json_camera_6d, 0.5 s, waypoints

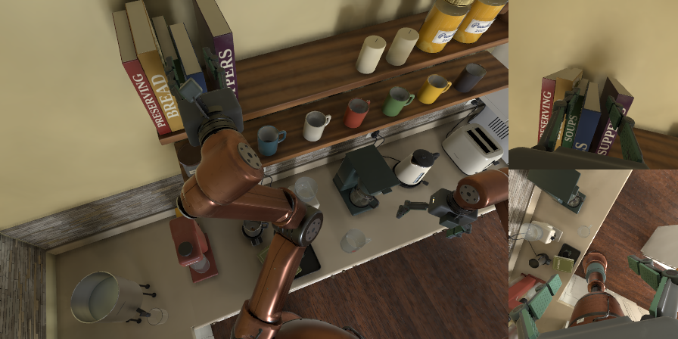R 526 172 875, 1 48 88, 91 37 -21, 138. L -124 -208 549, -34 -79 51, 94 -31 16, 62. Camera 2499, -1 -48 -88
{"right": {"position": [0.526, 0.172, 0.875], "rotation": [0.422, -0.800, 0.427, 0.906, 0.366, -0.212], "gripper": 0.138}, "left": {"position": [-0.124, -0.208, 0.549], "rotation": [-0.033, -0.533, -0.845, 0.938, -0.308, 0.157], "gripper": 0.062}}

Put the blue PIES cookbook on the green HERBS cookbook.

{"right": {"position": [0.526, 0.173, 0.874], "rotation": [0.422, -0.800, 0.427, 0.906, 0.366, -0.211], "gripper": 0.138}, "left": {"position": [-0.126, -0.166, 0.648], "rotation": [0.096, -0.201, -0.975, 0.940, -0.303, 0.155], "gripper": 0.062}}
